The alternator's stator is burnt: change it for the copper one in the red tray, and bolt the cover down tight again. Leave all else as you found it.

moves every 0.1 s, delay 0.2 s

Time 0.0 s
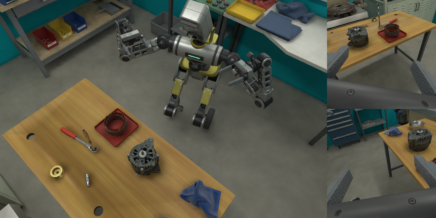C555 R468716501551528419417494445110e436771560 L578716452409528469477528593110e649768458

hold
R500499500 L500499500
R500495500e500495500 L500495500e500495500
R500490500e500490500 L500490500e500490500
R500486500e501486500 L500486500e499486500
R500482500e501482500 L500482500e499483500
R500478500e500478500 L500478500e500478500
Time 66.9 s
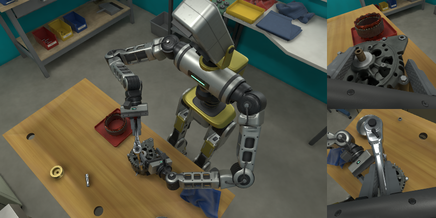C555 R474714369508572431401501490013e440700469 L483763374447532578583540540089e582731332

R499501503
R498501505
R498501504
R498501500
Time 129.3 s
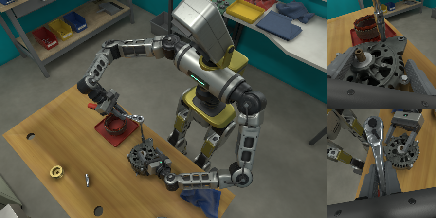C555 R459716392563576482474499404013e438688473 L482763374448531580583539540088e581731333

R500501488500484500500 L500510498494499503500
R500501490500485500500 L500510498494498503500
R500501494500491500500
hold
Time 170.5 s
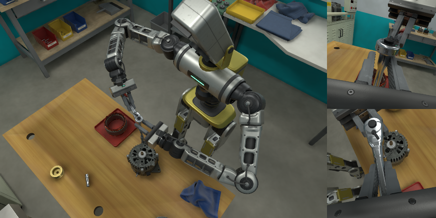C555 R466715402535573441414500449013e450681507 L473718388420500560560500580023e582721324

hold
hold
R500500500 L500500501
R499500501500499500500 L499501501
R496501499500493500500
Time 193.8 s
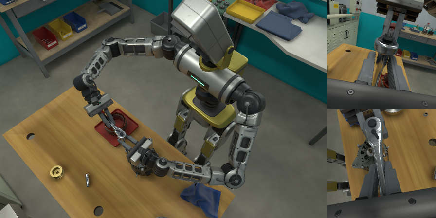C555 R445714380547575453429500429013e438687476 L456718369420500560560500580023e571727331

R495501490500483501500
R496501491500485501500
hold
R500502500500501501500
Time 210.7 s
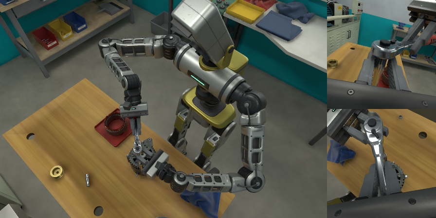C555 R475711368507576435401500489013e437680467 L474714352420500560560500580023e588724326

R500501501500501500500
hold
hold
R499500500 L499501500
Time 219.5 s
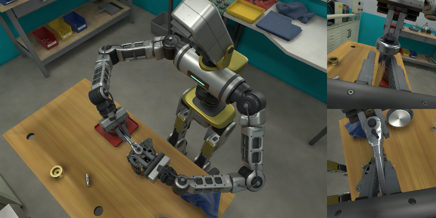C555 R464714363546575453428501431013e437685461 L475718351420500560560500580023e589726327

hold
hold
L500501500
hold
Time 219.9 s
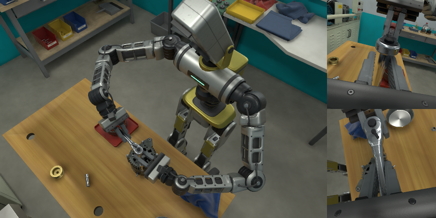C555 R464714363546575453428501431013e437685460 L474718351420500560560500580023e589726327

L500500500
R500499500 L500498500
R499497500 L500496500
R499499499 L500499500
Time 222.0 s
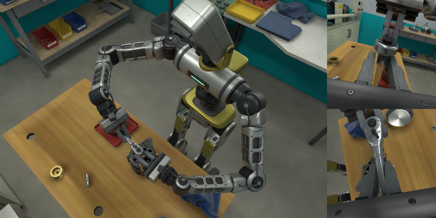C555 R464714363545576453428500431013e437685460 L475718351420500560560500580023e590726327

R496499503 L497500503
R499499501 L500500500
R502499498 L502500497
L502500497
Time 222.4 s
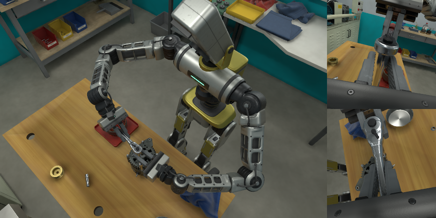C555 R463714364546575452428501431013e437685461 L474718352420500560560500580023e589726328

hold
hold
R501500499 L501500499
R502500498 L502500498
R503500497 L502500497
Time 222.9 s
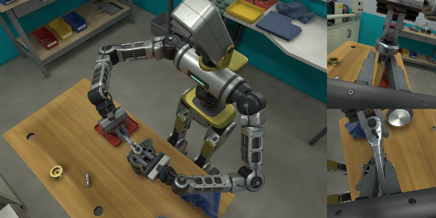C555 R464714364546575453428501431013e437685461 L474718351420500560560500580023e589726327

L502500498
R501499501500500500500 L501500502
R500499504 L499500505
R499499506 L498500506
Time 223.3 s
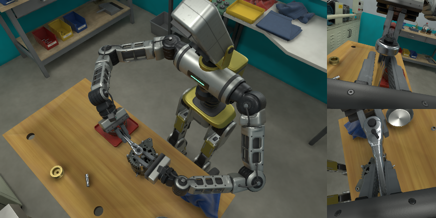C555 R464714363546576453428501431013e437685460 L475718350420500560560500580023e590726327

R498499505 L498499504
R498499501 L499499500
R498499497 L499500496
R498499495 L498500494
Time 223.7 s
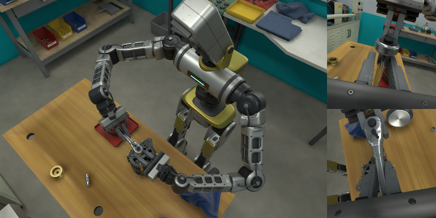C555 R464714364546575452428500431013e437685462 L474718352420500560560500580023e589726328

R498499496 L498500496
R500500499 L501500500
R502500502 L503500503
hold
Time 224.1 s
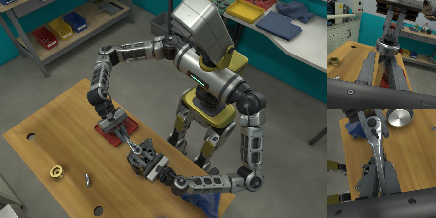C555 R463714363546575453428501431013e437685460 L474718351420500560560500580023e588726327

R501500501
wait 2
R502500500 L501500499
R503500499 L502500499
R504500499 L503500499
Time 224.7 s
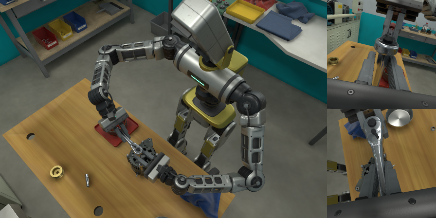C555 R464714363546575453428500431013e437685461 L474718351420500560560500580023e589726327

R504500499 L503500499
R501499501 L500500501
R498500502 L496500503
R496500503 L495499503
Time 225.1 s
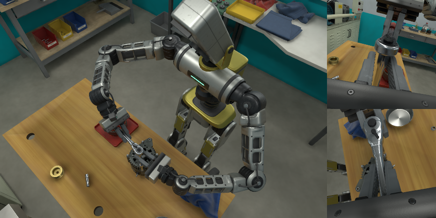C555 R465714363545576453428500431013e437685460 L475718351420500560560500580023e590726327

R496499503 L496499502
R498499500 L499500499
R500499497 L502500496
R501499495 L503500494
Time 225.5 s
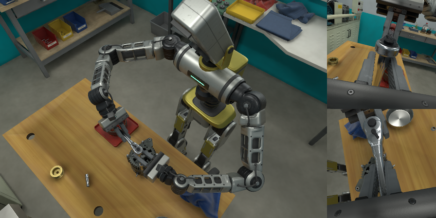C555 R464715364546575452428500431013e437686461 L474718352420500560560500580023e589726328

R502499496 L502500496
R501499500 L501501500
R500500503 L500500503
L500500503
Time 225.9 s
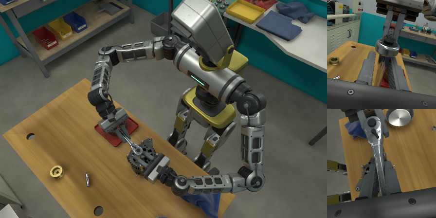C555 R464714362546576454428501431013e437685459 L474718350420500560560500580023e589726327

R500499501
hold
hold
R500498500 L500499500
R501497500500501500500 L501497500
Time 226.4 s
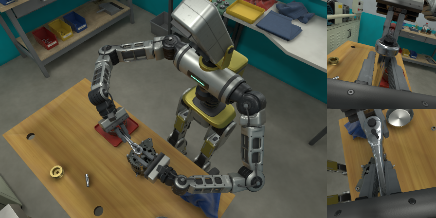C555 R464714363546575453428501431013e437685460 L474718351420500560560500580023e589726327

R503496502500505500500
R505497504500508500500
R503500503500506500500 L500502500
R501502501 L500504500
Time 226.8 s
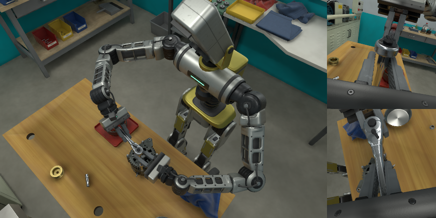C555 R465714364543576451424501435013e437685461 L475717351420500560560500580023e590725327

R500502500
R500500501500500500500
hold
hold
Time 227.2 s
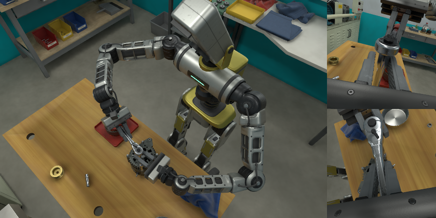C555 R465714364541576449422500437013e437685463 L475718351420500560560500580023e590726328

R500498500 L500498500
R501497500500501500500 L500496500
R503496502500505500500e499493506
R504497503500508500500 Le501497498
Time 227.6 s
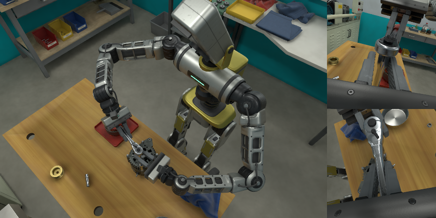C555 R465714364541576449422500437013e437685463 L475718351420500560560500580023e589726328

R503499503499506500500 L500502501
R501501501 L500503500
L500503500
R500500500
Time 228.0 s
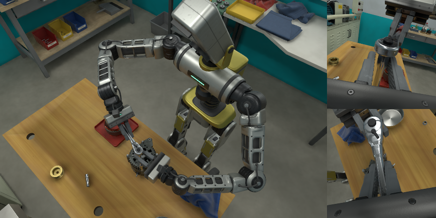C555 R467714365536576446417500444013e437682466 L474717351420500560560500580023e590725327

R500499500500500500500
hold
hold
R500499500 L501501501
R501500500500500500500 L503501502
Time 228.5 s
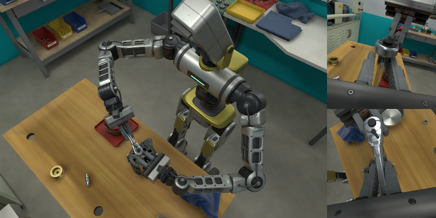C555 R467715365537576446417500444013e437683466 L474718351420500560560500580023e590725327

L502501502
R501499501
R503500505500498500500 L498500498
R504500509500495500500 L495499497
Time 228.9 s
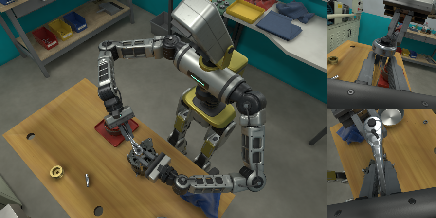C555 R467715365536576446417500444013e437683465 L475718351420500560560500580023e590725327

R502499506501492499500 L487499505
R501499503502488499500 L477500511
R502499501502486500500 L472501515
R502499500502489500500 L473500516
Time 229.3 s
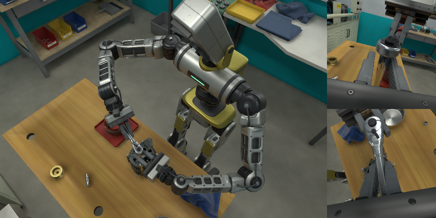C555 R466715366538575446418499442013e437683467 L473718353421500561561500579024e588726327

R499499494502496500500 L485499514
R495499488502503500500 L500497509
R494499489501505500500 L515498499
L524500490
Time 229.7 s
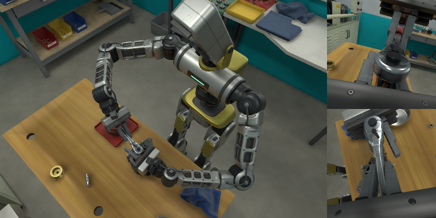C555 R465715364543576450424500435013e437684463 L464719360420500560560500580023e580727329

R493500495 L529501485
R494500497498506499500 L528502484
R499500505499501499500 L516500487
R504500512499497500500 L501499492
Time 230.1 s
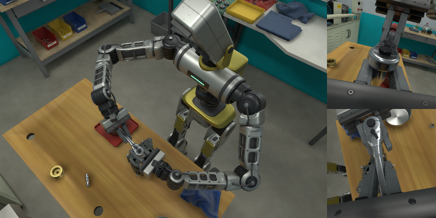C555 R465715363543577452425501434013e437683460 L471718355420500560560500580024e587726328

R506500511499496500500 L486499502
R505500507501496499500 L477499512
L472501516
R505498502502495500500 L472501516
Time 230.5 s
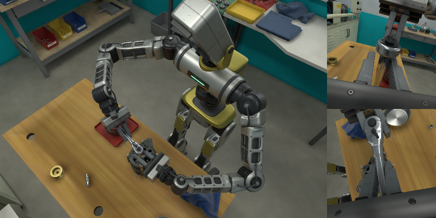C555 R465715365543575450424499435013e437684464 L473718353421500562562500579024e588726328

R500499495502500500500 L485499513
R496499488502504500500 L500497508
R494498489501505500500 L515499499
R495499493499505500500 L524500490
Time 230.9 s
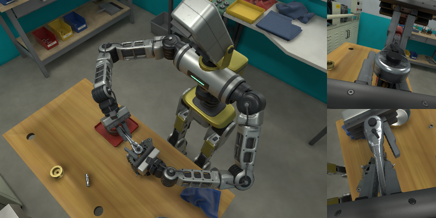C555 R465715365543575450424500435013e437684463 L464718359421500561561500579023e579727329

L529502485
R494500497498506499500 L528502485
R498500505499501499500 L516500487
R504500511499497500500 L501498492
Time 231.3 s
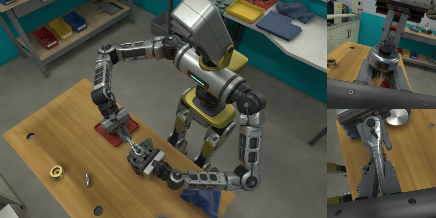C555 R465714363543577452425501434013e437683460 L471718355420500560560499580024e587726328

R506500511499496500500 L486499502
R505499507501496499500 L477500512
L472500515
R505498502502495500500 L473500516
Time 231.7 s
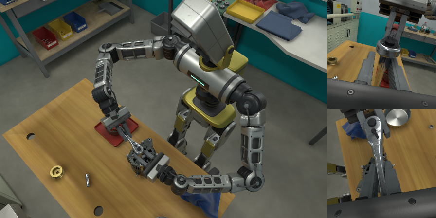C555 R465715365543575450424499435013e437684464 L473718353421500562562500579024e588726328

R500498495502500500500 L485499513
R496498489502504500500 L500498509
R494498489501505500500 L515499499
L524500490e523496495
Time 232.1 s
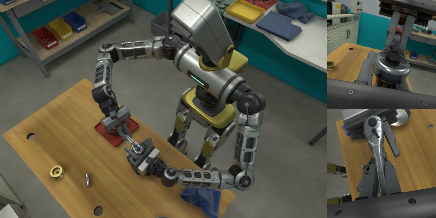C555 R465715364543576451424500435013e437684463 L464718359420500560560500580023e580727329

L529501486
R494500497498506499500 L528502485
R499500504498501499500 L516501487
R504500511498497500500 L501499492
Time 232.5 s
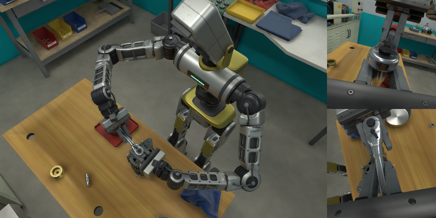C555 R465714363543577453425501434013e437683460 L471718355420500560560500580024e587725327

R506500511499496500500 L486499502
R505499507501496499500 L477500511
L471500515
R505498503 L472501515
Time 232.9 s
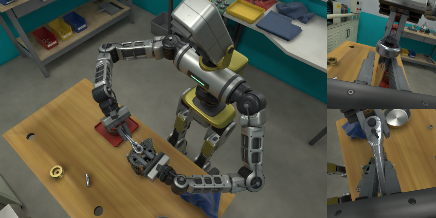C555 R465714365543576450425499434013e437684464 L474718352421500561561500579024e588725327

R503498499502497500500 L483500511
R501498496502499499500 L495499505
R500498496501500499500 L501499502
hold
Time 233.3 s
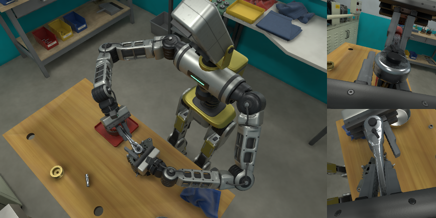C555 R465714365543576450425500434013e437684463 L464718360421500561561500579023e579726329

hold
L500500500
R500499499 L500500500
R497499496499503500500 L502499503
R495499492499505500500 L505499504
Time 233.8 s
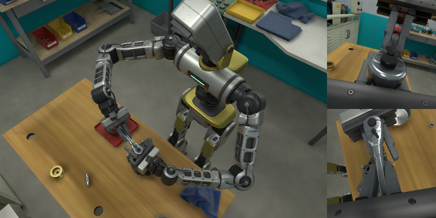C555 R465714364543576452425501434013e437684461 L464718360420500560560500580023e580726328

R494499492499504500500 L514499497
R493500493499503500500 L524500490
R492500494499503500500 L530502484
R493500496499502500500 L528502484
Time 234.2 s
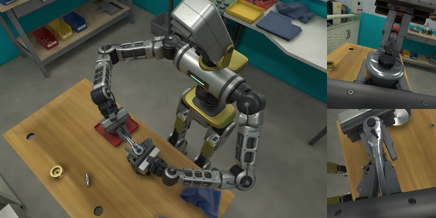C555 R465714363543577452425501434013e437684460 L465717360420500560560500580024e581726328

R497501503498498499500 L516501486
R503501510499494500500 L501499492
R505500509500493500500 L486499502
R504500505501493499500 L476499511
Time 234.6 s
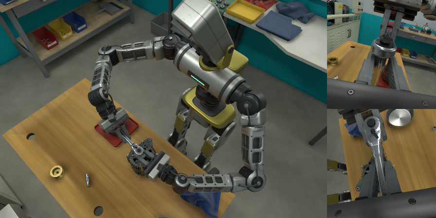C555 R464714363546576454429501430013e437684459 L475718352420500561561500580023e590725327

R504499503502492500500 L471500515
R504499501502492500500 L473501516
R499499494502496500500 L485500513
R494499488501501500500 L500498509
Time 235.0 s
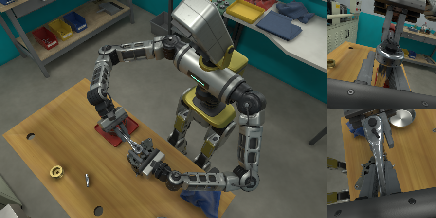C555 R464714364547575454431500428013e437685460 L469717356421500562562500579024e583726328

R492499488 L515498499
R493500492499502500500 L524499490
R493500494499503500500 L529501485
R493500496499503500500 L528502484
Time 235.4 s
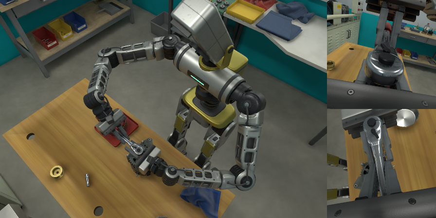C555 R463714361550576459435501424013e438685455 L466717359420500560560500580024e582726328

R498500502499498500500 L516501486
R504500509499493500500 L501499492
R506500509499492500500 L485499502
R504500505501493499500 L476499511
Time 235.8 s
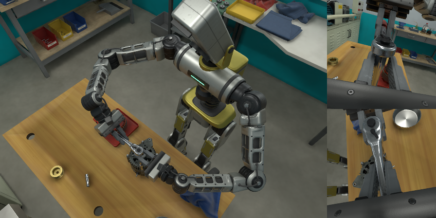C555 R463714361552576461438501421013e438685453 L475717352420500560560500580023e590725327

R506500503502492500500 L471500515
R505499501502492500500 L472501516
R499499494501496500500 L485499513
R493500488501501499500 L501498507
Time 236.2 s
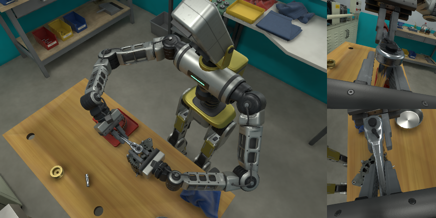C555 R462714362553575461442499419013e438685454 L469717356421500562562500579024e583726328

R492499488 L515499498
R493499492500502501500 L524501490
R493500494499503501500 L529502486e528496495
R494500496498502501500e499496500 L527502486
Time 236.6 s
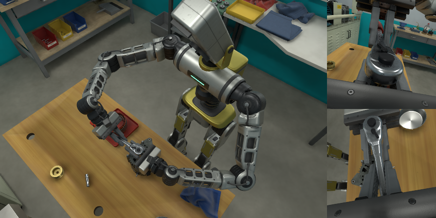C555 R461714359556576466446502416013e439685448 L466717359420500560560500580024e582726328

R500500502499498501500 L514500489
R505500508499493500500 L500499493
R506500508499492500500 L486499501
R505500505501493499500 L476500511
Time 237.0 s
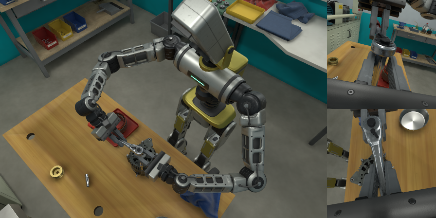C555 R461714359557576468450501413013e439684447 L475717352420500560560500580023e590725327

R506500503502492499500 L471501515
R505500501501492499500 L473501513
R502499498 L484501508
R499499495501496500500 L495501504
